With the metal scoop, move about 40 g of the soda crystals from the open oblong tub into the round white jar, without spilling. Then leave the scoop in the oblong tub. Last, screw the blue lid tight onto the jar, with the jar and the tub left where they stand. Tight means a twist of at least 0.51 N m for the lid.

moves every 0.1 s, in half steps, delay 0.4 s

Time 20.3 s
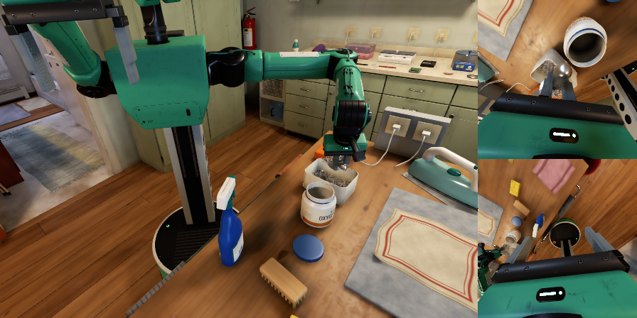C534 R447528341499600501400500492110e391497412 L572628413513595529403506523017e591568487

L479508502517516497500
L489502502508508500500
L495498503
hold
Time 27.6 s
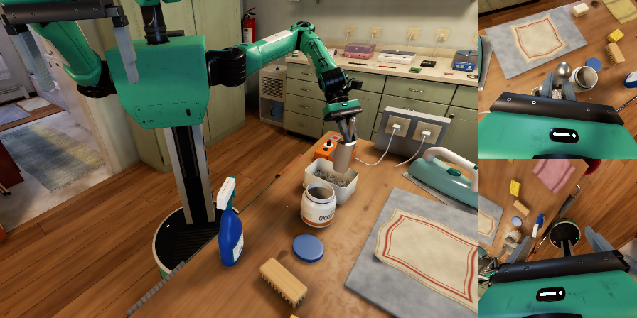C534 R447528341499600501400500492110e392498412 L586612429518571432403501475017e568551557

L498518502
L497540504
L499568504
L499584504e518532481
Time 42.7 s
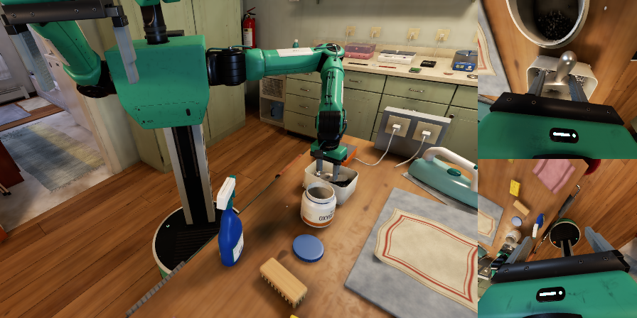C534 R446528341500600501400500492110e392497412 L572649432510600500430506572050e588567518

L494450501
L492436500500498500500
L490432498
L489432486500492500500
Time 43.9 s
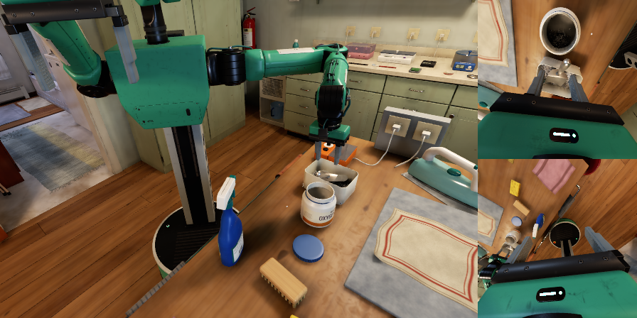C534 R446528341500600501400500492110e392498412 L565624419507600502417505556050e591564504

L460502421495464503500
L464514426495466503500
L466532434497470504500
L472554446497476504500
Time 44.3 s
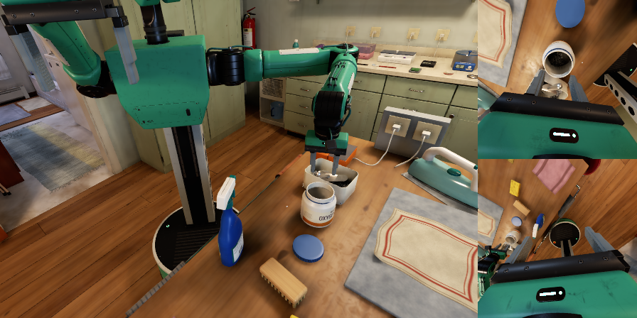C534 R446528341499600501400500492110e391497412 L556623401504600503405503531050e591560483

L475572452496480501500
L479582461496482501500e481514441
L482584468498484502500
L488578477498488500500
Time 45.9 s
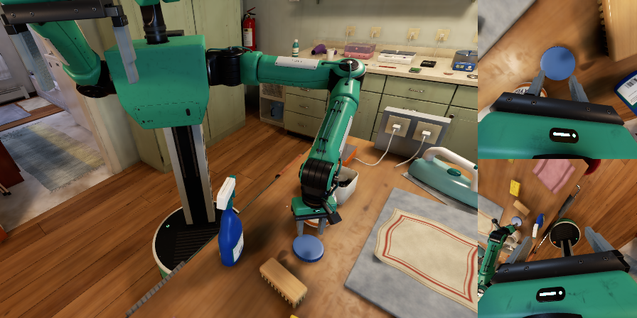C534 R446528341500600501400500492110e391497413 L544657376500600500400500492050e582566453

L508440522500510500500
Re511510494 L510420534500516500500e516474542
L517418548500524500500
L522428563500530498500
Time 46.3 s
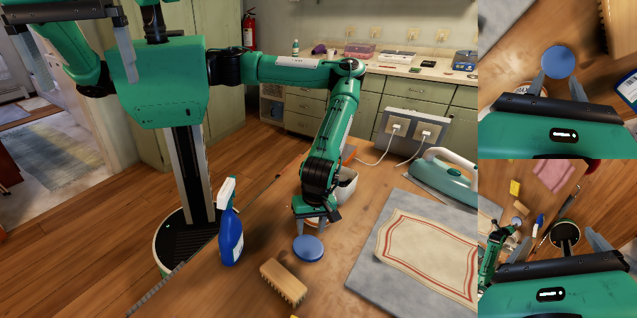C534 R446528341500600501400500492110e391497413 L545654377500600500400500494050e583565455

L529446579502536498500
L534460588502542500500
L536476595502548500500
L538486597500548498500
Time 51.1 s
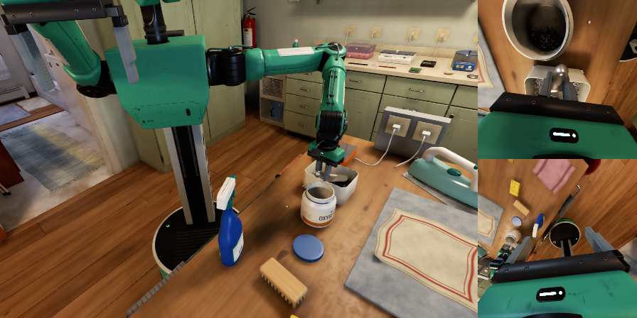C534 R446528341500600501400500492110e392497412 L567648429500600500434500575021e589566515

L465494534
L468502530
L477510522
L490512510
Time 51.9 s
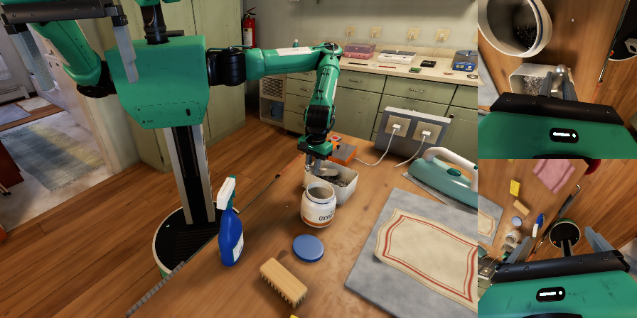C534 R446528341500600501400500492110e392498412 L559647436500600500435501576021e587567522

hold
hold
hold
hold
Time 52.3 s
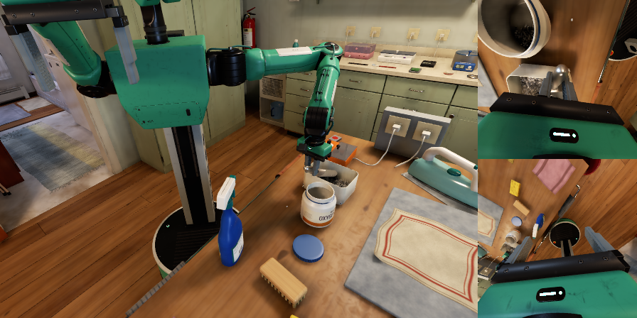C534 R447528341500600501400500492110e392498412 L559648437501600500435501576021e587567522

hold
hold
hold
hold
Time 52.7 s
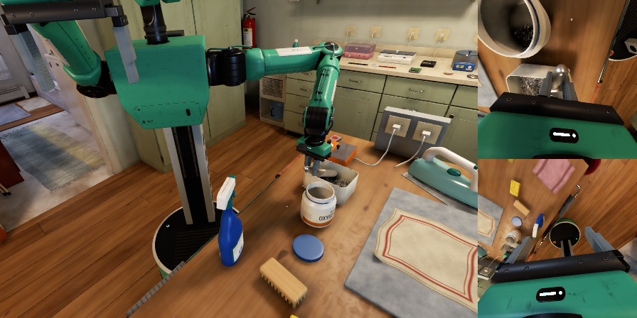C534 R446528341500600501400500492110e392498412 L559648437500600500435501576021e587567522

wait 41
L498498502500500500530
hold
hold
hold
L498496502
L498488502
L498476502
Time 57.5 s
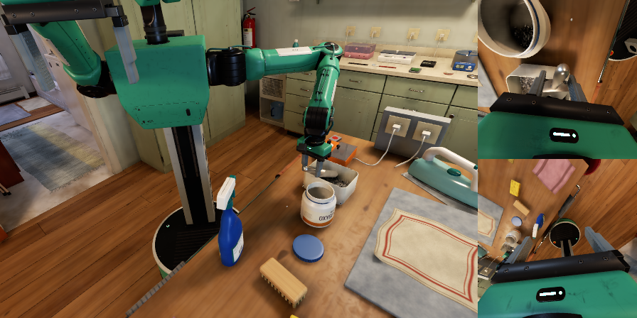C534 R446528341500600501400500492110e392498412 L559648437500600500435500576051e587567522

L498458502
L498444502
L496434499500498500500e497508506
L495432493500496500500e500510498
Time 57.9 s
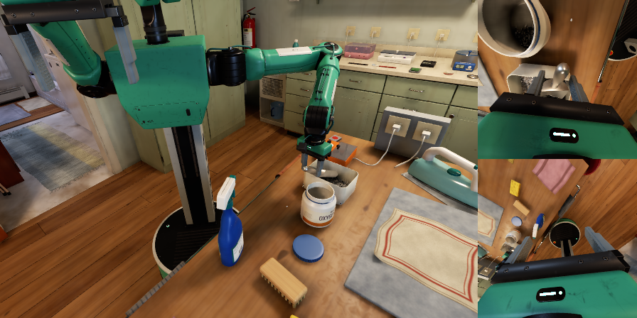C534 R446528341500600501400500492110e392498412 L559646437500600500435500576051e587567522

L492438476500490500500
L486448457500482500500
L482462433500472500500
L479474418500466500500
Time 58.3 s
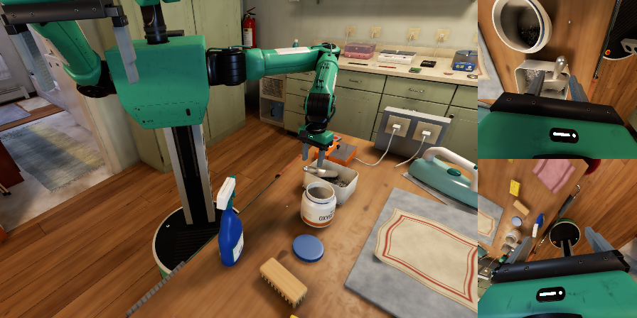C534 R446528341500600501400500492110e392497412 L558633436500600499434501575051e586568524

L477484412500464500500
L477490412500464500500
L476494414498464500500
L476498414498462502500
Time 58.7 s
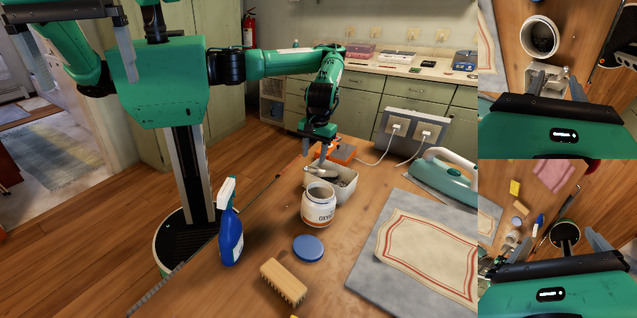C534 R446528341500600501400500492110e392497412 L555624422501600500421500561051e590565509

L476500414498464502500e491482402
L478506414498466500500e488480406
L480522423498468500500
L482542433500472500500
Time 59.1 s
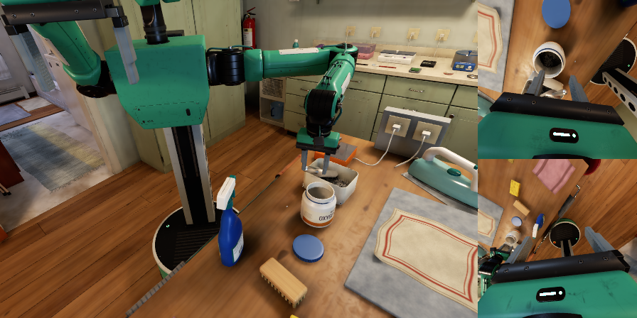C534 R446528341499600501400500492110e391497413 L551624403500600500407500537051e591562487

L486564446500476500500
L488580455498480500500
L491586462498484500500
L492582470498488500500
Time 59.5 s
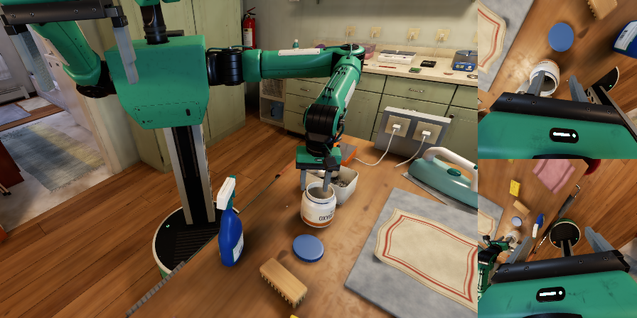C534 R446528341500600501400500492110e391497413 L547629386500600500401500514051e588559469

L494574480498492500500e484518458
L494560491498496500500
L496540497
L500524502
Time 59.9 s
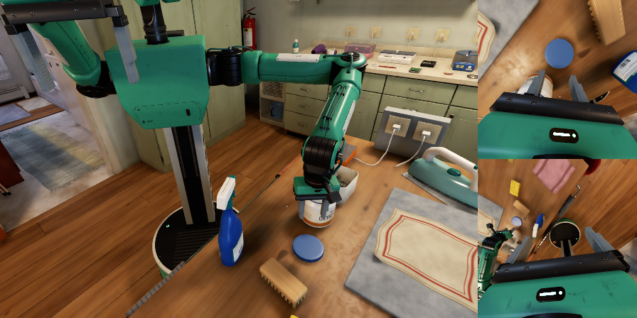C534 R447528341499600501400500492110e391497413 L545647377500600500400500501051e584564457

hold
hold
L498498502
hold
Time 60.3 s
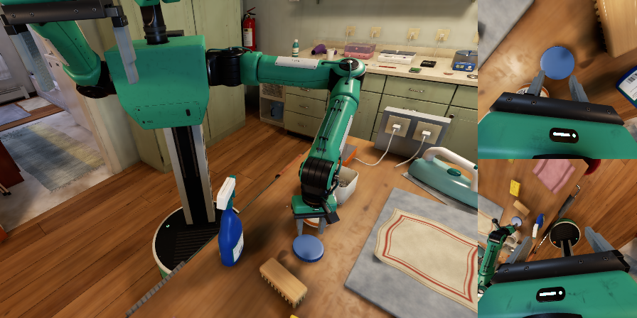C534 R446528341500600501400500492110e391497413 L544657375501600500400501499051e582566453

hold
hold
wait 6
L498506502500500500540
L498514502500500500540
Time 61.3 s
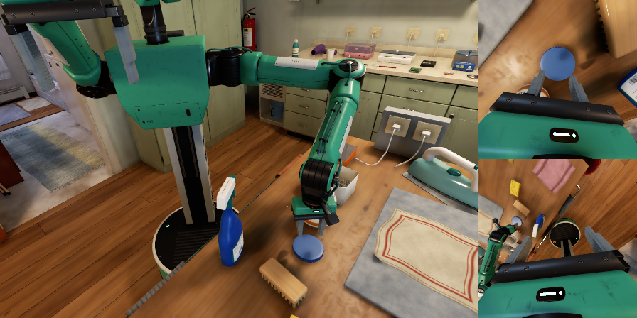C534 R446528341500600501400500492110e391497413 L544657375501600500400501499051e582566453

L498524500500500500540
L498532498500500500536
L498536500
L498536502
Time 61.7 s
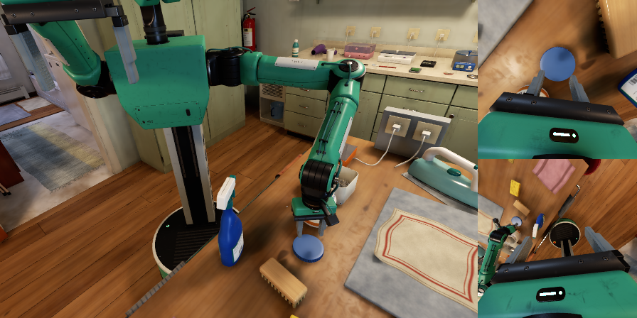C534 R446528341500600501400500492110e391497413 L544659375500600500400500499074e582567453

L498534502
L498532500
L498526502
L498520502
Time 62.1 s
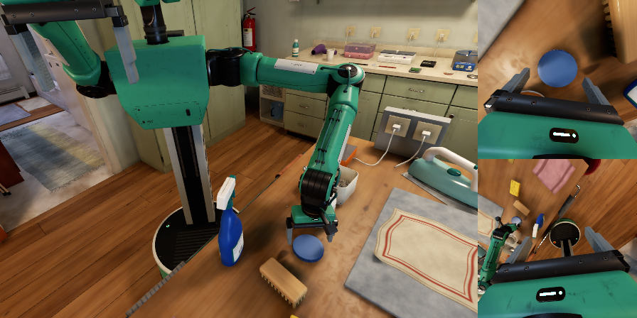C534 R446528341500600501400500492110e392497413 L544667375500600500400500499110e581570451

hold
hold
hold
hold
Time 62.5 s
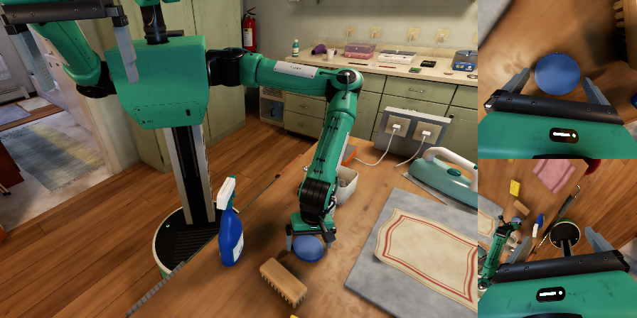C534 R446528341500600501400500492110e391497413 L544673375500600500400500499110e580573449

hold
hold
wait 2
L498498502500500500460
L498498502500500500460
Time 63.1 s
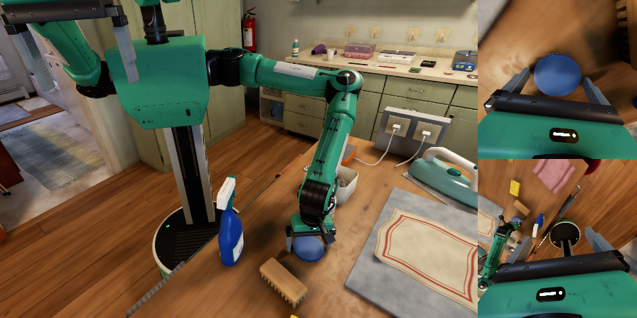C534 R446528341500600501400500492110e391497413 L544674375500600500400500499110e580573449

L498498502500500500460
L500498502500500500460
L500498502500500500490
L498498502498500500490
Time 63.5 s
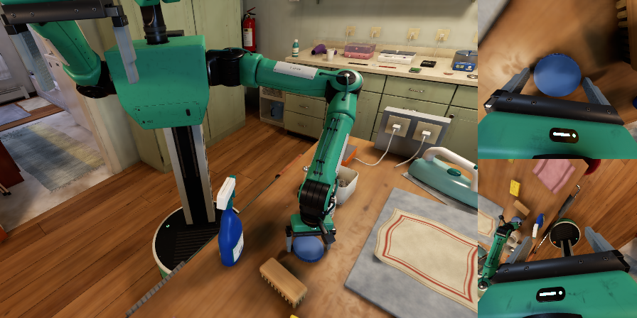C534 R446528341500600501400500492110e391497413 L544674375500600500400500499094e580573449

L498498502498500500490
hold
hold
hold
hold
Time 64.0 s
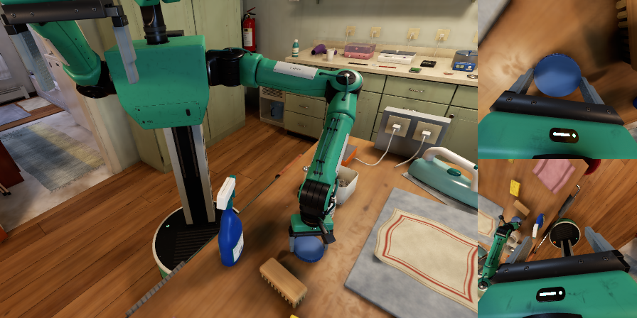C534 R446528341500600501400500492110e392497413 L544674375500600499400500499093e580573449

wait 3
L498488502
L499474504500498500500e500486498
L501448506500492500500
L502426511500486500500
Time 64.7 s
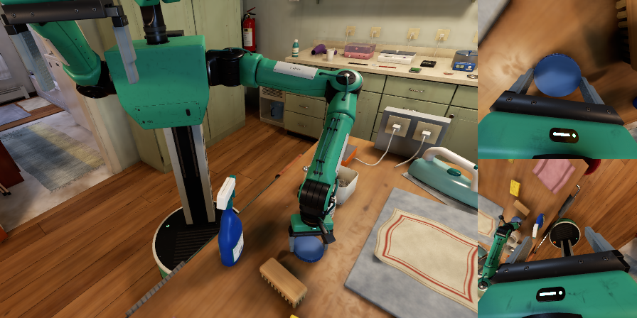C534 R446528341500600501400500492110e392497413 L544674375500600500400500499093e580573449

L503410517500478500500
L506398520500472500500
L508394522502468500500
Re511510494 L508396522502466500500e512468533
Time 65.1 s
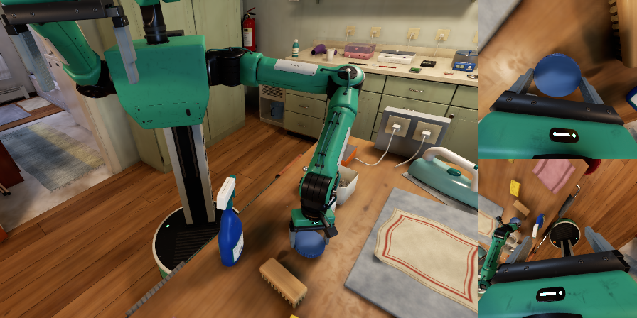C534 R446528341500600501400500492110e391497413 L545664376500600499400500493093e582569452

L508406524500462500500
L509418528500454500500
L515444538502442500500
L520470545502430500500
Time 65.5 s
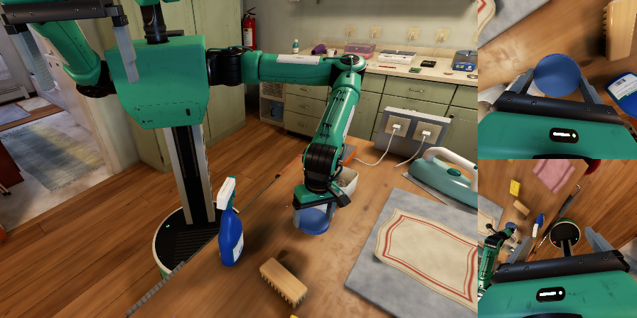C534 R446528341500600501400500492110e391497413 L547642380500600499404500471093e586562462

L521488547500422500500
L523496549500418502500
L522498553500414502500
L522498553500414500500
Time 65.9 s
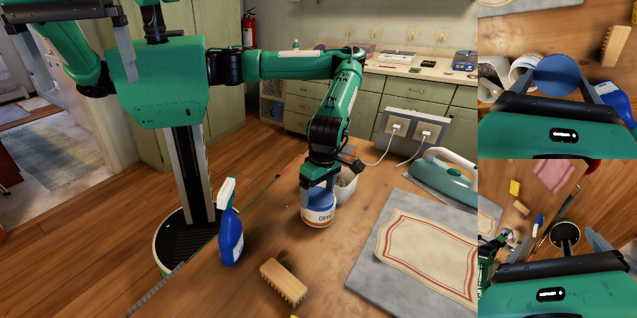C534 R446528341500600501400500492110e392497413 L550630387501600500425500434093e589560471

L522500553500416500500
L523504551500416500500
L523506549500420500500
L520508545500428500500
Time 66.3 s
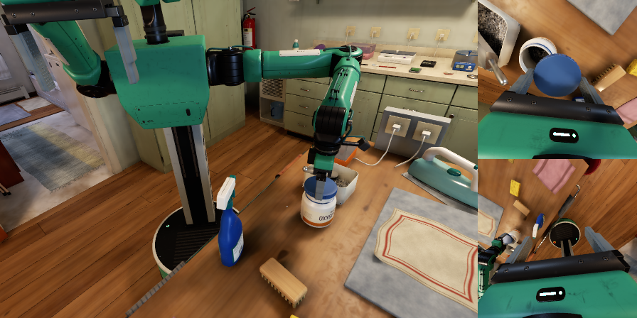C534 R447528341500600501400500492110e392497413 L556630398500600500478500402093e591562484

L514508533500446500500
L508504522500464500500
L502500511500482500500
L499498504
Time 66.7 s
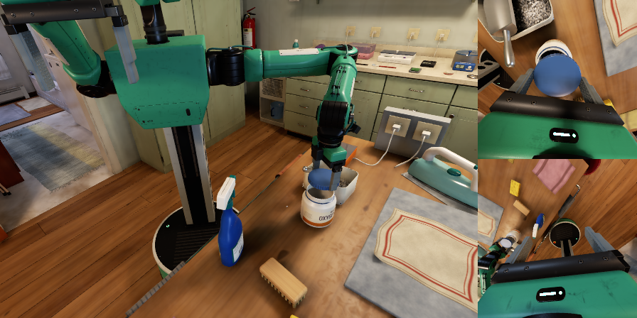C534 R446528341500600501400500492110e392497413 L561631408500600500536500407093e591563495

hold
hold
hold
hold
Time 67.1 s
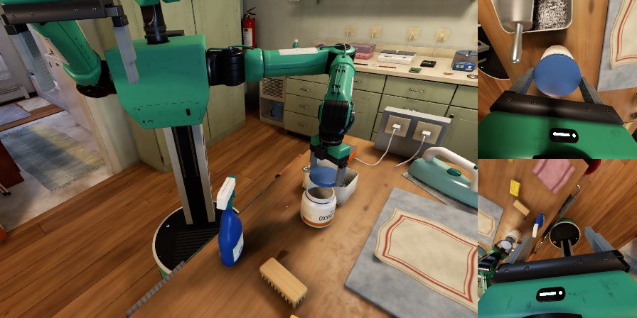C534 R446528341500600501400500492110e392497413 L562632410500600500551500414093e591564498

hold
L498498502
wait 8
L492506498
L487518493
L483530491
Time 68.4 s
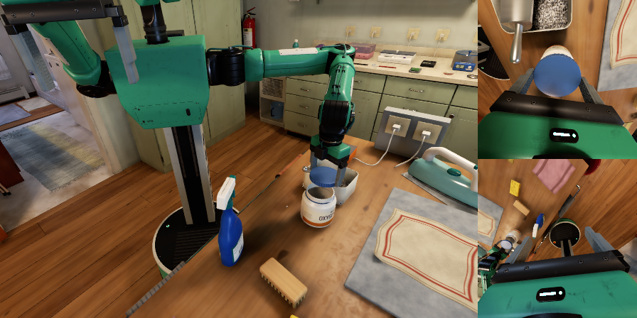C534 R446528341500600501400500492110e392497413 L562632410500600500551500414093e591564498

L483536491498498500500
L489532494
L494524499
L498520502
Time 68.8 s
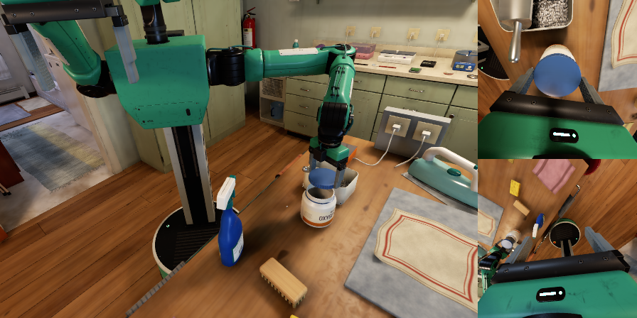C534 R446528341500600501400500492110e392497413 L561635409500600500551500414093e591564495

L499516504
L498512502
L498508502
hold
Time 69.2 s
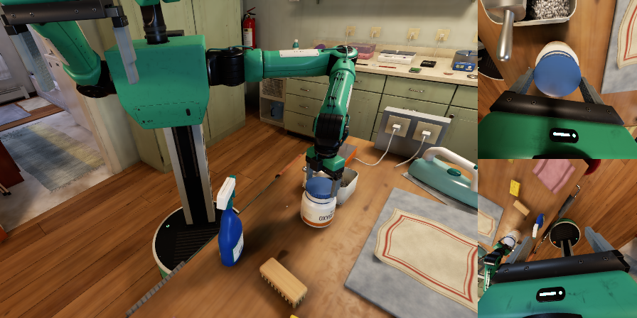C534 R447528341500600501400500492110e392497413 L559642408500600500552500414093e591564493

hold
hold
hold
hold
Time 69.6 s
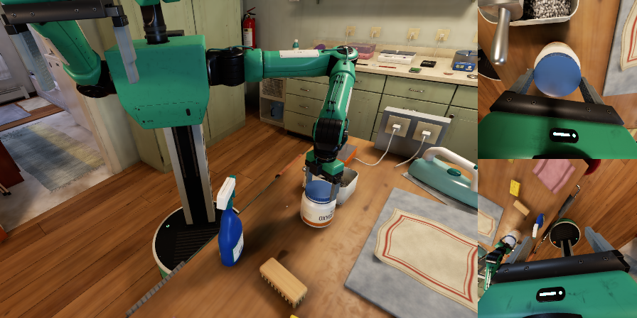C534 R446528341500600501400500492110e392497413 L559645408500600500552500414093e591564492

L498504502
L498510502
L498516502
L498522502498506500500
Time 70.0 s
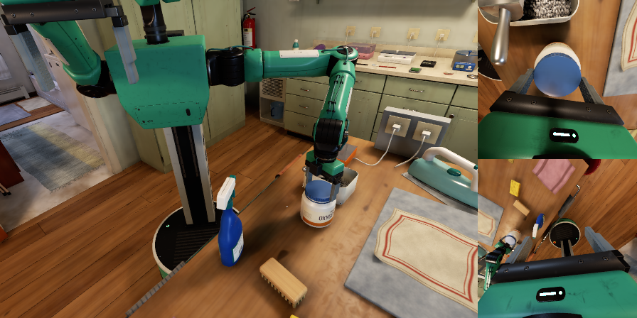C534 R446528341500600501400500492110e392497413 L559645408500600500552500414093e591564492

L498528502498536500500
L499532504498570498500
L499536504498590498500
L499536504498596498500
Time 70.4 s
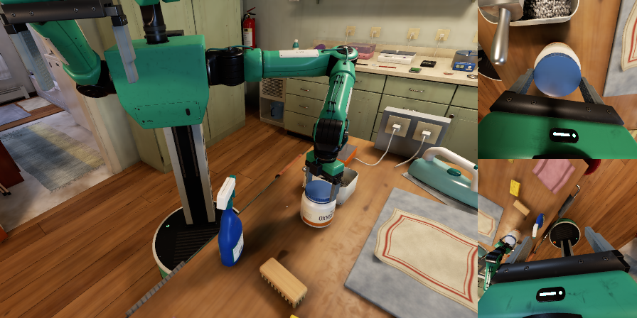C534 R446528341500600501400500492110e392497413 L559645408500600501551501414093e591564491

L499538504500596500500
L499538504502596500500
L499538504502594500500
L499538504502594500500
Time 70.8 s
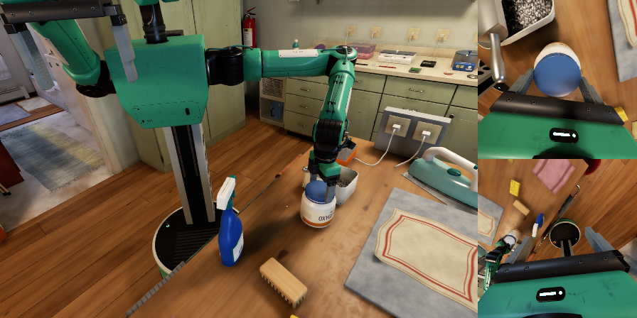C534 R446528342500600501400500492110e392497412 L559645408501600500503500400093e591565491

L499538504502596498500
L499538504502596498500
L499538504502596498500
L499538504502596498500
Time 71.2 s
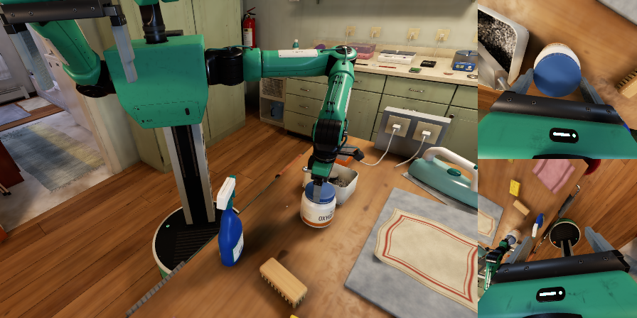C534 R446528342500600501400500492110e392498412 L559645408500600499438499421093e591565492

L499538504502594498500
L499538504502594498500
L499538504502596498500
L501540504503596496500
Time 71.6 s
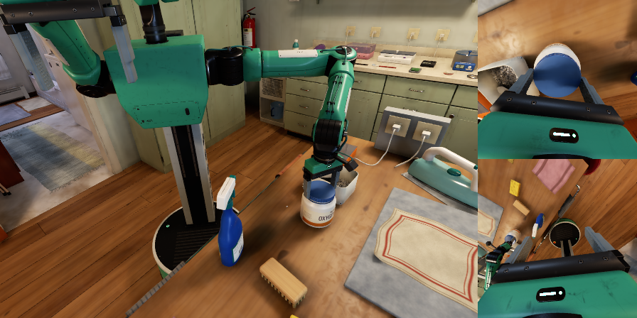C534 R446528342500600501400500492110e392498412 L559646408500600498402500480093e591565492

L501540504503596496500
L501538504503596496500
L501538504503594496500
L501538504502594498500
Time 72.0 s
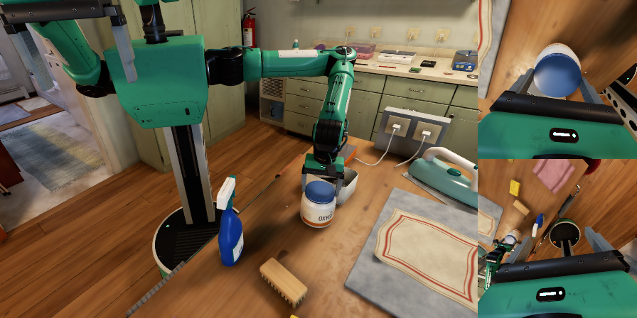C534 R446528342500600501400500492110e392498412 L559646408500600498412500547093e591565492

L501540504502596498500
L501540504500596498500
L501540504502596498500
L501540504502596498500
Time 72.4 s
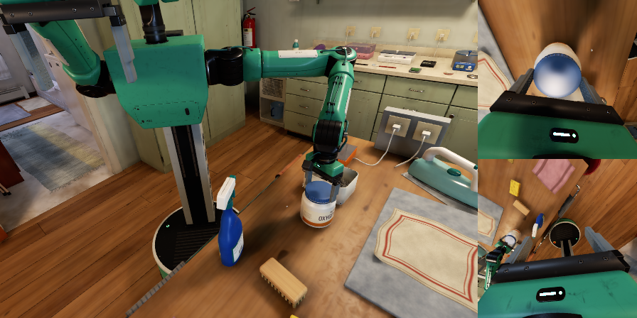C534 R446528341500600501400500492110e392498412 L559646408500600499462501592093e591566491

L501540504502586498500
L501540504502574498500
L502540502502562500500
L502538502502550500500
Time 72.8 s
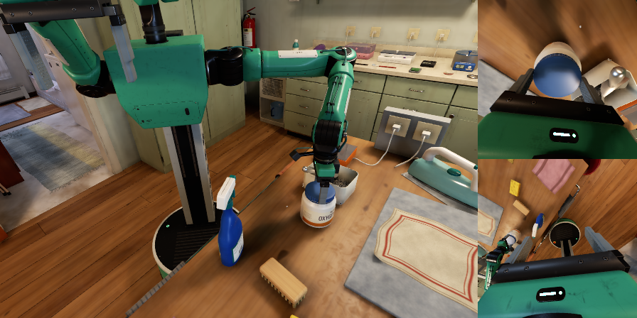C534 R446528342500600501400500492110e392498412 L559646408500600499531501595093e591566492

L501538504502532500500
L499538504502516500500
hold
hold
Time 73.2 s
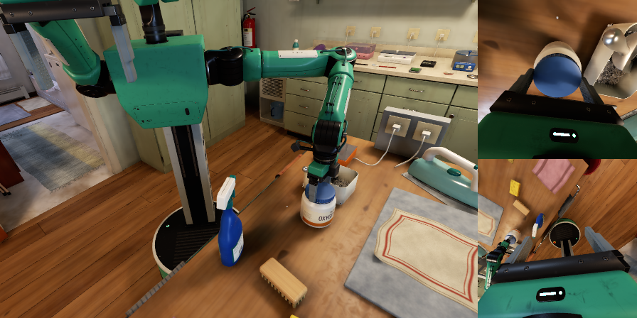C534 R446528342500600501400500492110e392498412 L559646408500600499572501569093e591566492

hold
hold
hold
hold
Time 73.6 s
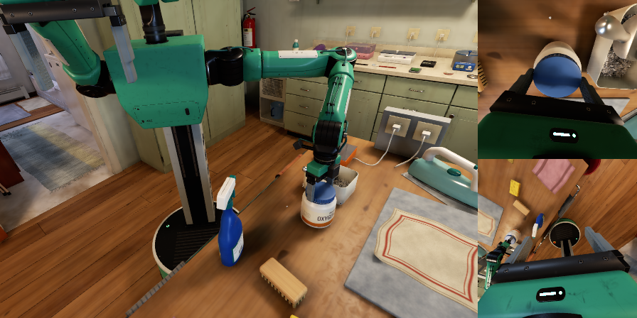C534 R446528342500600501400500492110e392498412 L559646408501600499578500563093e591566492

hold
hold
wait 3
L499522506502504500517
L499510506
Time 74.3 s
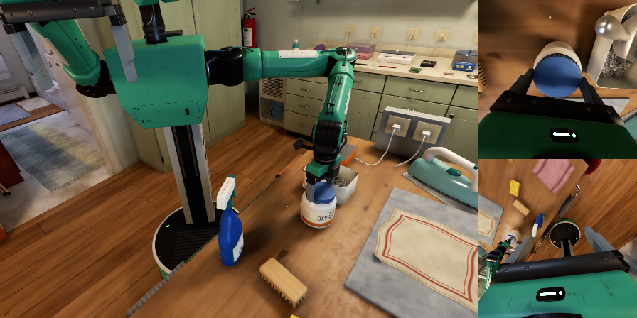C534 R446528342500600501400500492110e392498412 L559646408501600499578500563093e591566492

L500502502
L495486503
L493478505
L495468503
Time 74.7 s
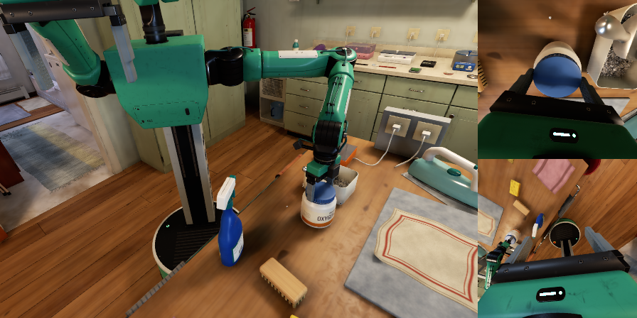C534 R446528341500600501400500492110e392498412 L559648408500600500578500562110e591566492

L498446502
L500422502
L500408502
L497408504
